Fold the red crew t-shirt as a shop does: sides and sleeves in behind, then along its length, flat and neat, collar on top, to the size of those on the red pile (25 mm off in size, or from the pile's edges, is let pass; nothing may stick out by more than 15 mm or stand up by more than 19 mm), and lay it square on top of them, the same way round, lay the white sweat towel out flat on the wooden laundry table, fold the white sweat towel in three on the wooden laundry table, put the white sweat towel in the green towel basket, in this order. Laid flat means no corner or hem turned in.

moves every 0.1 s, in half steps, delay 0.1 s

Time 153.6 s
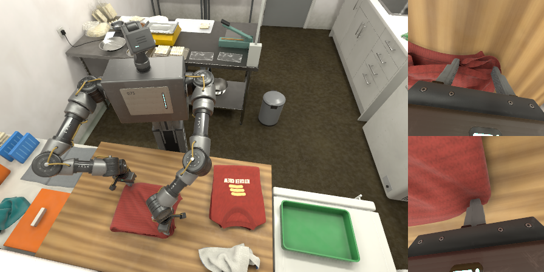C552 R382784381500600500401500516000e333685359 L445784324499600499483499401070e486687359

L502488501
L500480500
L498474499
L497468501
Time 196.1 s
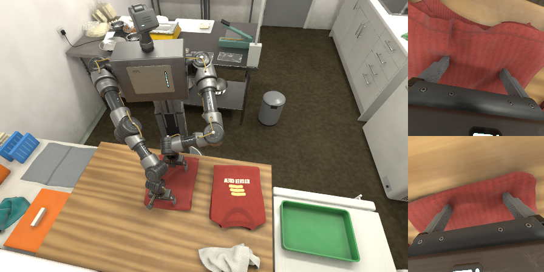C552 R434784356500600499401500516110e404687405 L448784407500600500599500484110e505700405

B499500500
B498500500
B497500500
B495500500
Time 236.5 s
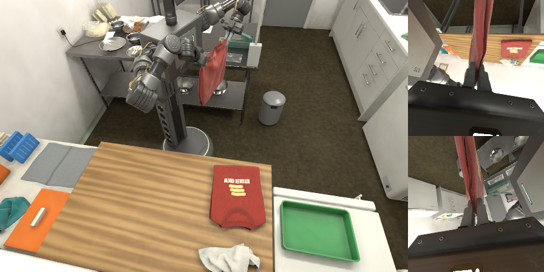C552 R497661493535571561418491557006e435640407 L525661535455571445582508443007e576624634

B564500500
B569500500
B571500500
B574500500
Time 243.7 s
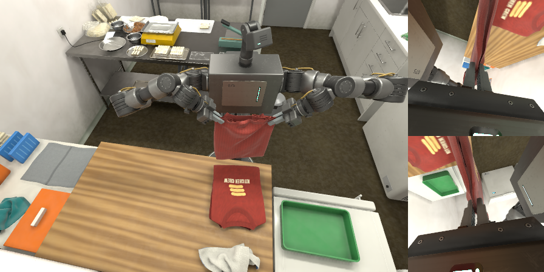C552 R514679408571571501508491599006e408657417 L565679404430571511492508401007e676640411

R501544498e500544500 L500544500e500546500
R500546500e500546500 L502546501e500546500
R500544500e500544500 L502544501e500544500
R499538502e500540500 L499538502e500542500
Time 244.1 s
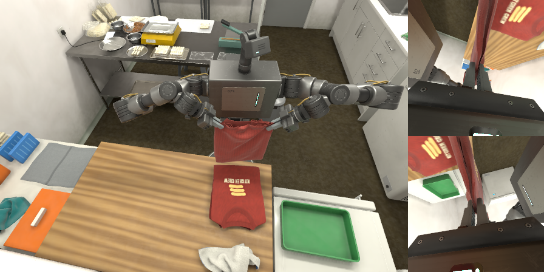C552 R514688408571571501508491599006e408666417 L565688404430571511492508401007e676649411

R500528500e502534501 L499528502e499536504
R500514500 L500514500e499522504
hold
hold
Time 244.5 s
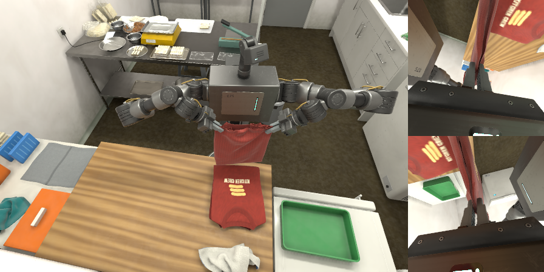C552 R514693408571571501508491599006e409672417 L565693404430571511492508401007e676657412

hold
hold
hold
hold
hold
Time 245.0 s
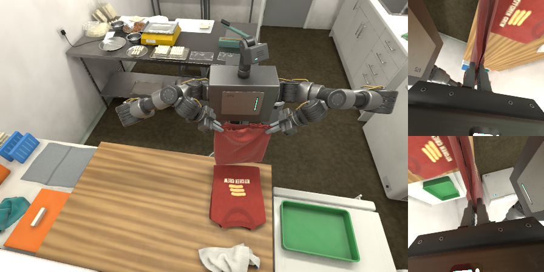C552 R514693408571571501508491599006e409672417 L565693404430571511492508401007e676656411

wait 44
R497504501 L499504502
R498508499 L499508502
R498514499 L498514499
R499518497 L497518497502500501500
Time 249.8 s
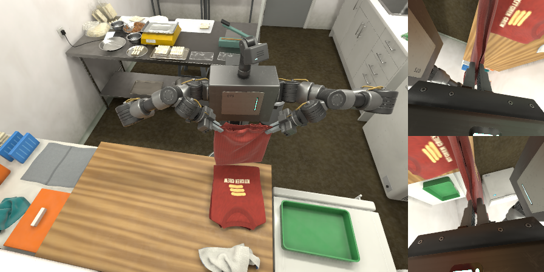C552 R514694408571571501508491599006e408673417 L565694405430571511492508401007e676657411

R498524495502500501500 L497524497
R496528492503498499500 L498528495502498501500
R495534490 L496532492
R496536488 L497534490503498499500
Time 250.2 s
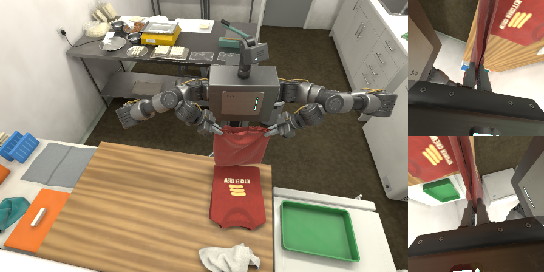C552 R513698407571571502507490599006e408676417 L564699404430570512493509401007e675659410

R497536486502500501500 L497536486
R496536482504500499500 L498534482504500499500
R498534476504500499500 L498532476
R498532471504500499500 L499532472504500499500
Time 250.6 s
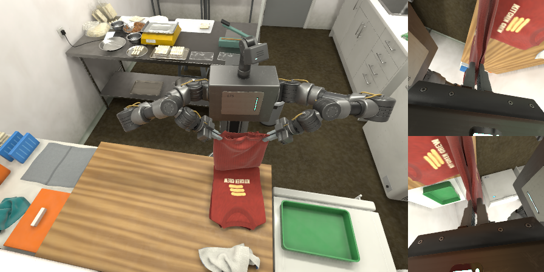C552 R513706404571570504506489599006e407682417 L563706401430570512494511401007e674663407

R497530467504500499500 L499530468504500499500
R498530465504502499500 L498530465504500499500
R498530465504502499500 L496528464504500499500
R498530465504500501500 L498530465504500499500e490512486
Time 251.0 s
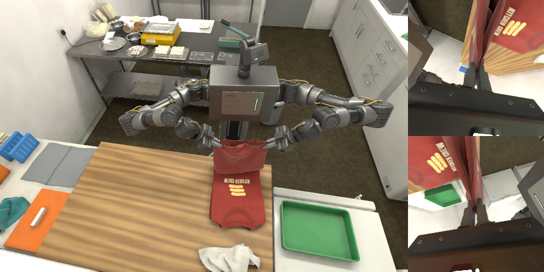C552 R512712398572570506506486599006e408687415 L563712395430570515494514401007e673667403

R498530465504500501500 L500530466504500499500
R500528466504500499500 L500530466504500499500
R499528468506502500500 L499530468504500499500
R496530469506502500500 L498530470506500500500
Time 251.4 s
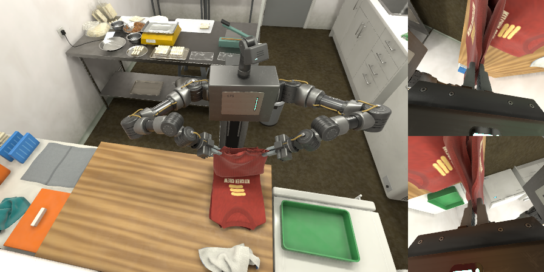C552 R512718391571570508506483598006e410690413 L563718388430570517494518402007e671670400

R496530469504502499500 L498530470506500500500
R498530470504500499500 L498528470506500500500
R498528470506500500500 L498528471504500499500
R498528470506500500500 L498528471504500499500
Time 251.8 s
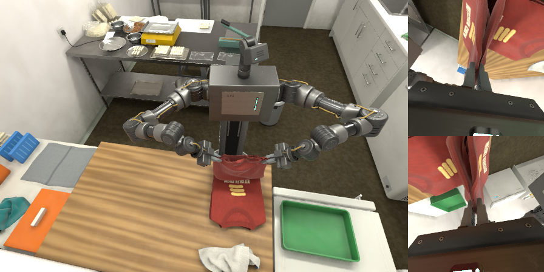C552 R512724384572569511506479598006e412694411 L562724381430569520494522403007e668674397

R498528470506500500500 L498530470506500500500
R498530471506500500500 L498528470506500500500
R498530471506502500500 L498530470506500500500
R498528470504502499500 L498528470504500499500
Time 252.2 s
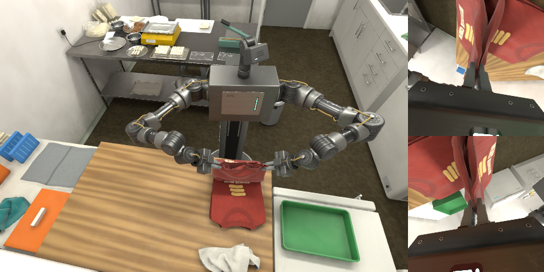C552 R511730378572568514506474596006e415696408 L562730375430568522494526404007e665677394

R498528470504500499500 L498528470504500499500
R498528470506500500500 L498528471506500500500e476506485
R498530470506500500500 L498530470507500498500
R498530470504502499500 L498530470504500499500
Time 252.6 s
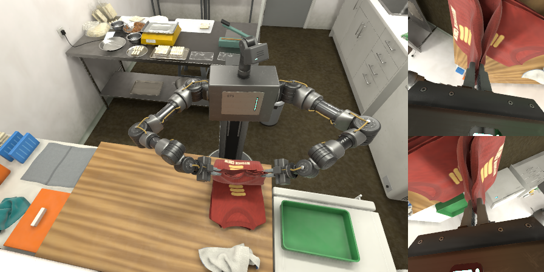C552 R511736372572568517506471595006e418698406 L561736369431567525494529405007e661680391

R498530470504502499500 L498530470504500499500
R498530470506500500500 L498528470506500500500
R498528470506500500500 L498528470506500500500
R498530470 L498530470506500500500
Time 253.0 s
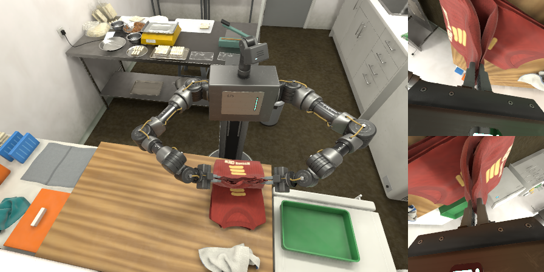C552 R511742366572567519506467594006e422700403 L561741363431567528494533406007e657682388

R498530470504500499500 L498530470504500499500
R496530469506500500500 L498528470504500499500
R496528469506500500500 L498530471504500499500
R498528470504502499500 L498530470507500498500
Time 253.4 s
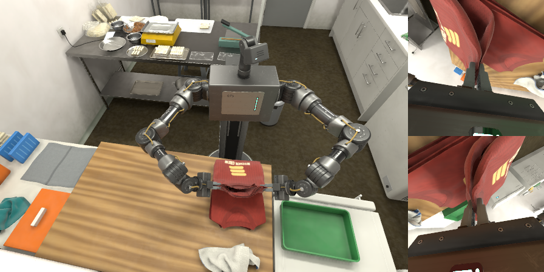C552 R510748360572566522505463593006e427700399 L561747357431566530494536407007e651685385

R500528470504502499500 L498528470
R498528471506500500500 L498526470504498499500
R498526471506500502500 L498528471506498500500
R499526472506500502500 L498528471506500500500
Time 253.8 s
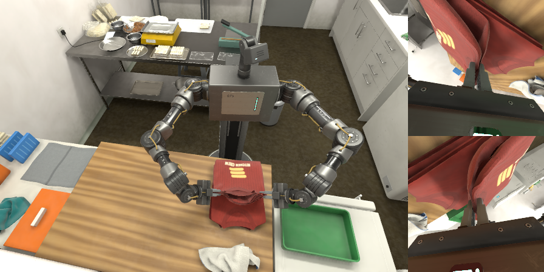C552 R510753354573564524505460591006e434701395 L560753351431565532494540408007e645687381

R500526470504500499500 L499528472506500500500
R498528470506500500500e551484478 L498526471504500499500
R498528471506500500500e551480478 L498526471505500498500
R497526473506500500500e559488479 L497526473507500498500
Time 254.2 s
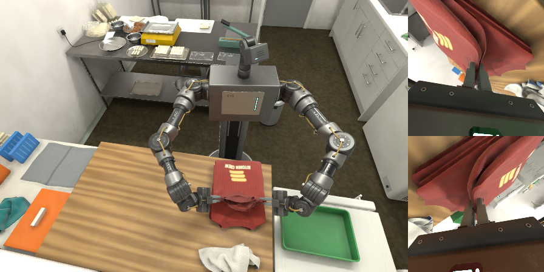C552 R509759348573563527505456590006e443699390 L560759345431563535494543410007e637691379

R498524476504502499500 L498524476
R500522477504502499500 L499522478504500499500
R500516481 L499516480
R499512485502500501500 L499512485503500499500
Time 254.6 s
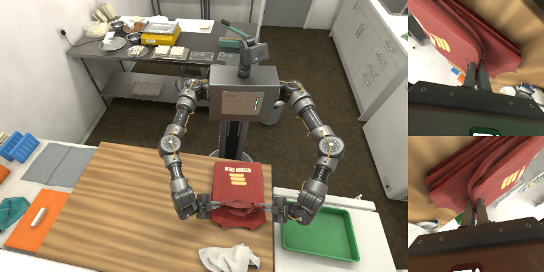C552 R509764343573562529506453588006e454698386 L560764340432563537495547412007e628693376

R498510489502500501500 L500510489502500501500
R499506491 L498506493502500501500
hold
hold
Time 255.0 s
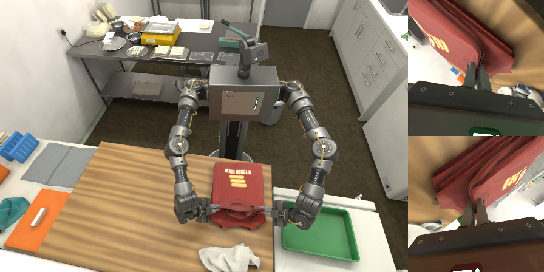C552 R509766340573562530505452587006e461699385 L559766337432562538495548412007e623696375

L500500500
hold
hold
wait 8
R498508493504500499500 L500506494504500499500
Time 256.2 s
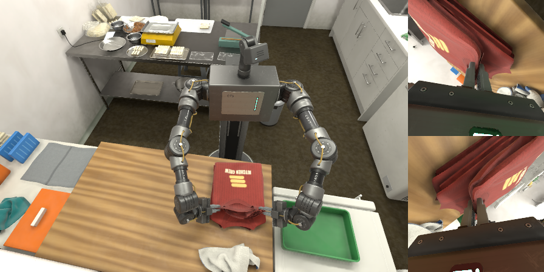C552 R509766340573562529506452587006e461699385 L559766337432562538495548412007e623696375

R499514485506500500500 L501512485506500500500
R501520479509500499500 L499518480508500501500
R499518478509500499500 L499518478509500499500
R500516483509500499500 L498516482509500499500
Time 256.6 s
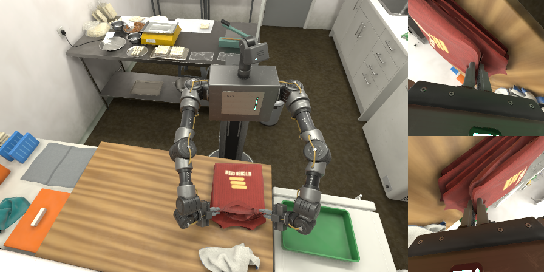C552 R509769337573560532505448585006e468702384 L559768334431560541495552415007e616699375

R498512487 L497512486506500500500
R497510490500500500500 L497508490502500501500
R499506491497500501500 L499506491497500501500
hold
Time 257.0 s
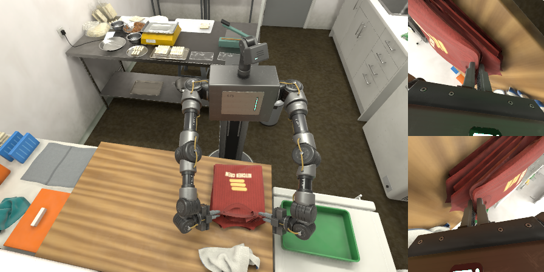C552 R508771335573559534505446584006e473709385 L559770332432559543495555416007e607706375

L501502496498500499500
hold
hold
hold
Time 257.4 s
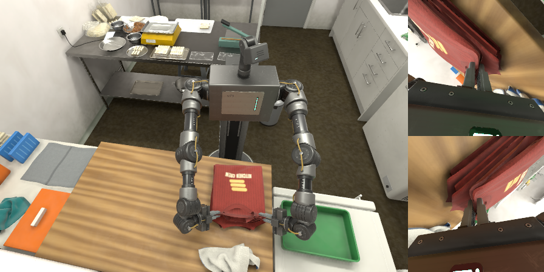C552 R509771334573560534505446584006e474710385 L559771331432560542494554416007e607706376

R499500496498500499509e492494499 L499502496498500499509
R498498493496500499522e488490498 L500502494498498499522
R495498490496502501500 L502502490496498501500
R493500489496502501525 L503500491496500501513
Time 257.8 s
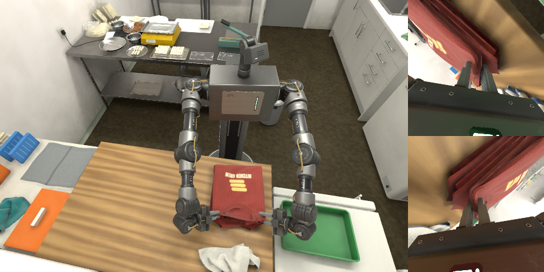C552 R508771334573560533505447585017e472709385 L559771330432560541495553415028e606706376

R491500488494500500500 L507498488493500502500
R490500488491500501500e487494500 L509500486491500501500
R485500484487500502500e478488501 L515502482487500500500
R481500482485500501500e475484499 L516502480485500501500
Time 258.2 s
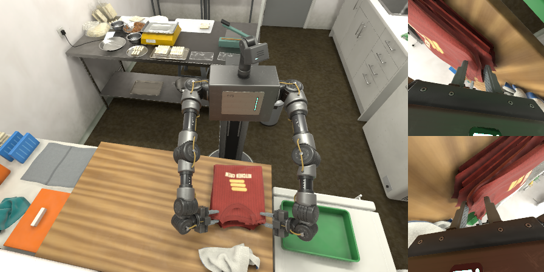C552 R507771331573562529506452587035e471709385 L561771328431562538495548413035e607706376

R479502482483500500500e476490502 L518500479483500500500
R478502479482500502500 L521502478480500501500
R476502479480500501500 L522502474480500501500
R474502478478500501500 L524502475480500501500
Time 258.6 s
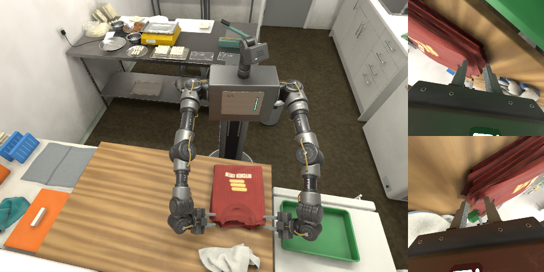C552 R502771327572565522506462592035e467706385 L564771323431566531494537407035e610705375

R471500479480500501500 L524500475480500501500
R471494479480500501500 L523494477480500501500
R472486483482500502500 L525486479480500501500
R474478489482500502500 L525476484483500500500
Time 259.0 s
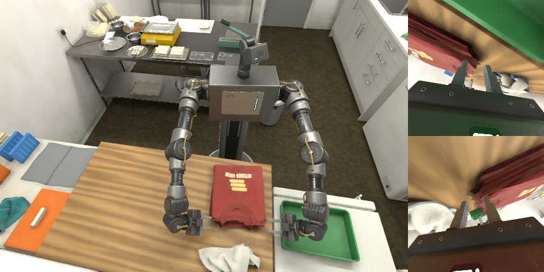C552 R497771323572568513506476597035e462704385 L569771318430568522494525403035e615703375

R479466494485500501500 L522466491485500501500
R481454500485502501500 L518456498485500501500
R487444508485502501500 L512444509485500501500
R494438517485500501500 L508438518485500501500
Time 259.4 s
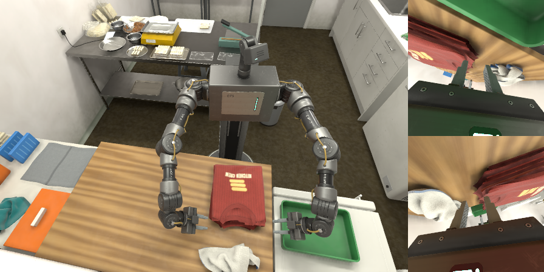C552 R493764322571570505507486599035e452696387 L573764317430570514494514401035e625695376

R501436526485498501500 L503434527485500501500
R504436529485500501500 L500436530485500501500
R506442530487500502500 L498442529487500502500
R506450525491500501500 L497450525491500501500
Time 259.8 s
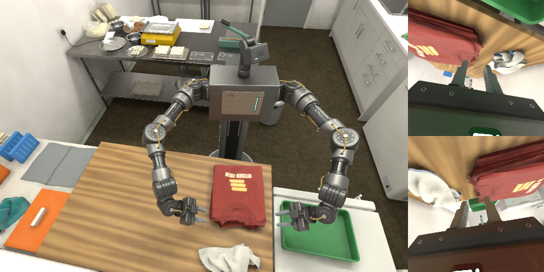C552 R493751326571570497507497600035e437686393 L574751322430571506494503400035e641685380

R505468517496498501500 L496468516496500501500
hold
hold
hold
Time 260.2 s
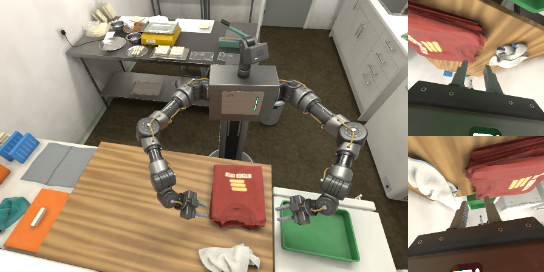C552 R493746329570571495506501600035e430681397 L573746325429571504494500400035e647681383

hold
hold
L499500502
hold
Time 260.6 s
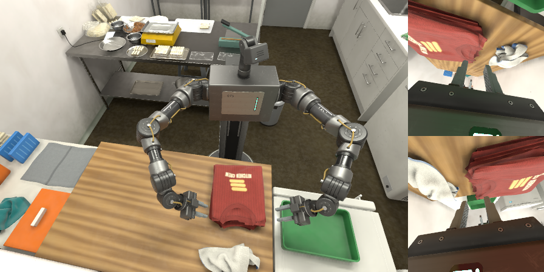C552 R493746329571571496506500600035e431681397 L573746324429571504494500400035e647681383

hold
hold
hold
hold
R503498503499500504500 L497500503499500496500
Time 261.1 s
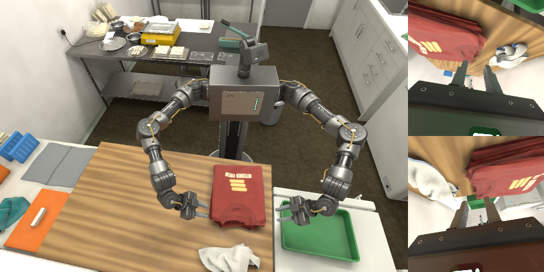C552 R493746329571571496506500600035e431681397 L573746324429571504494500400035e647681383

R507500505500502506503 L495500507499500491503
R512500509502502513500 L491500512498500487500
R513504511502500518506 L488502515500500483506
R518504515501500522500 L486504516499500478500
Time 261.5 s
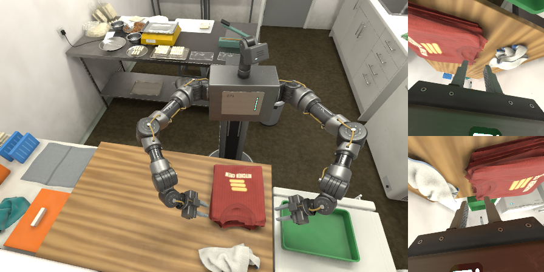C552 R495746330567574495507500600038e431680397 L572746325433574504494500400036e646679383

R520508516501500526503 L485508518499500474503
R523514519504500531500 L482512521496502469500e456458493
R524516521504500536500 L480516525498502465500
R526520522503500537500 L480520525498500463500
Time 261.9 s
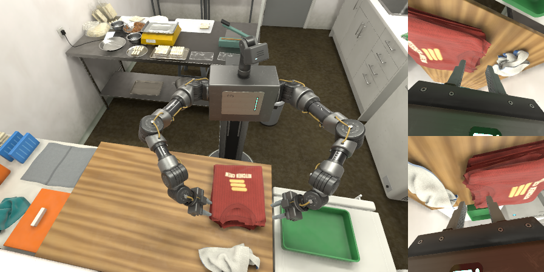C552 R498748333554584496506500600044e437674395 L569748329446584503494500400044e639673381

R522522521502500537500 L483522524498500463500
R521524518502500537500 L484524522497500463500
R517526517502500535503 L484524520496500464503
R517532517502500530500 L484530520496500469500
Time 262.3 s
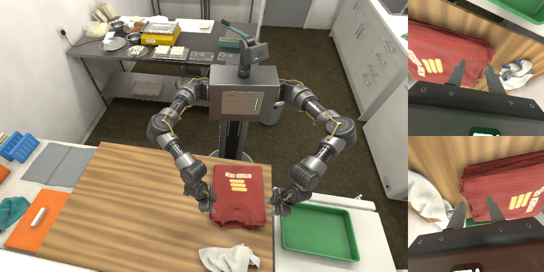C552 R503752337531595498507500600044e449669391 L566752333469595502494500400044e626666379

R515538516503500527500 L489536517499500474500
R514540516502500524500 L490540516500500477500
R513538511501500522500 L491538512499500478500
R507534509500500517500 L492534510498500482500
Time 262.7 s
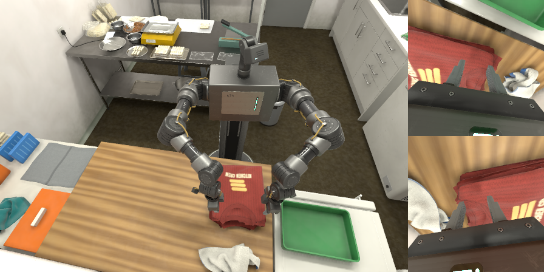C552 R506759340512599499507500600047e461669387 L563759337488599500494500400047e613666378

R505528508502500513500 L493528508498500487500
R504522506500500511500 L495524507500500489500
R503516503500500506500 L498518506500500494500
R504508501501500504500
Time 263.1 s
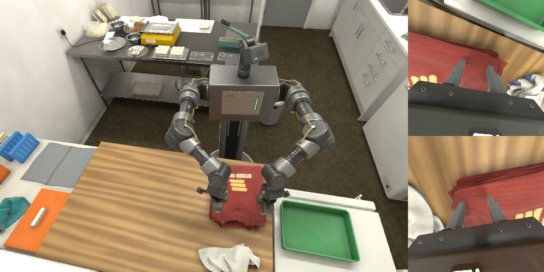C552 R507765342502600500507500600047e469672386 L562765339498600500494500400047e605669377

hold
R501500503500500500500
R499500502
hold
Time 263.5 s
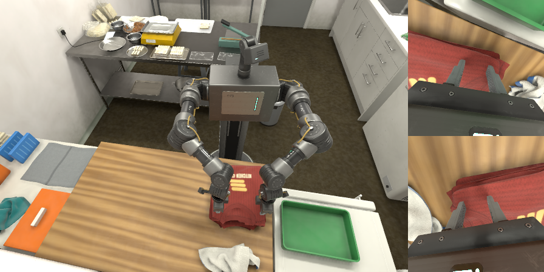C552 R508766342500600500507500600047e470672385 L562766339500600500494500400047e604670377

R498504499 L498506499
R500516500 L500516500
R500524500 L500524500501500498500
R500528500 L500528500
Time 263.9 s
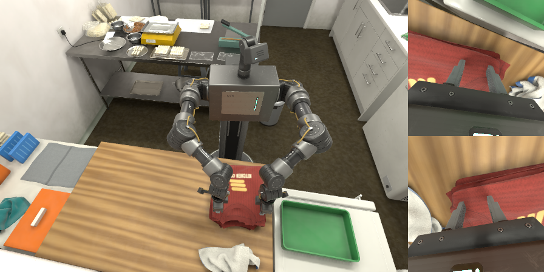C552 R508768342500600500507500600047e470673385 L561768339500600500494500400047e604671377

R500528500 L500528500
R500528500 L500528500
R502522501500500500497 L500522500500500500497
R500516500500500500509 L499516502500500500509
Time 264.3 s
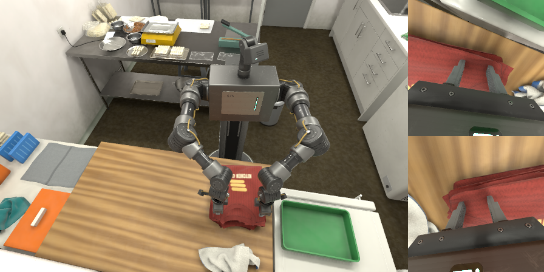C552 R508773342500600500507500600047e470677384 L562773339500600500494500400047e603675376

R500510500
L500510500
R500508500 L501508498500500500500
R500508500 L500508500
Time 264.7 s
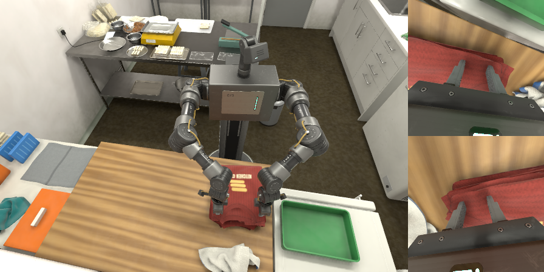C552 R508774342500600499507501600046e470678384 L561774339500600500494500400046e603676376

hold
hold
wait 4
R500486500 L500486500
R500462500502498501500 L502462501502500501500
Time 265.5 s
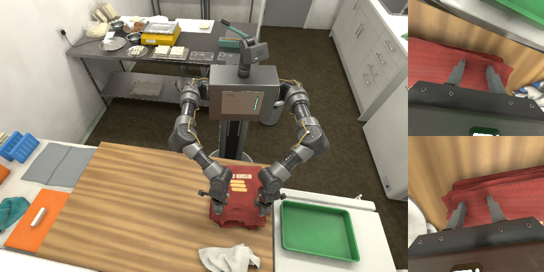C552 R508774342500600500507500600046e470678384 L562774339500600499494500400046e603676376

R502450507 L502452507
R503454520 L503456522
R501468545 L503468544
R500480564 L505480563
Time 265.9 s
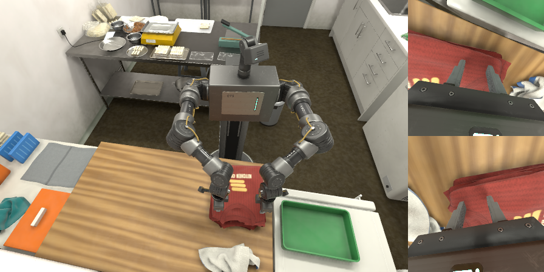C552 R508766345500600500506500600046e469673385 L562765342500600500494500400046e605670377

R502490577 L505492574
R503498580e467486509 L508498577e534484506
R504506578 L508504577e530488505
R505510574 L507510575e518496502
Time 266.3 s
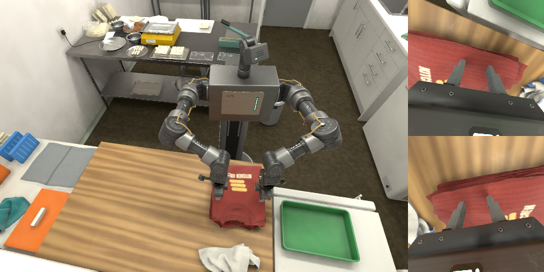C552 R508764359500600500506500600046e461669387 L563764356500600500494500400046e613666378

R502524554 L504526555
R500538530 L502538530
R498544510 L501542509
R500540500 L500538500
